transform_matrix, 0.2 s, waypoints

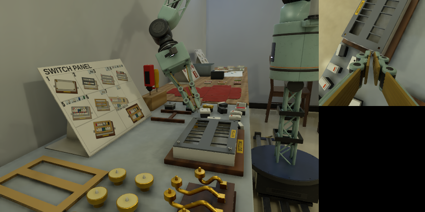R 459 839 93, -49 33 -81, 86 34 -38, 7. Base. Camera 280 1595 304, 38 -89 -26, -92 -38 -5
matrix: -0.153 0.857 -0.493 0.459 0.880 0.345 0.326 0.839 0.449 -0.384 -0.807 0.093; gripper: 0.007
base: 0.000 0.000 0.000

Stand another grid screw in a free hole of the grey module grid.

matrix: -0.383 0.804 -0.455 0.459 0.740 0.561 0.370 0.848 0.553 -0.196 -0.810 0.098; gripper: 0.005
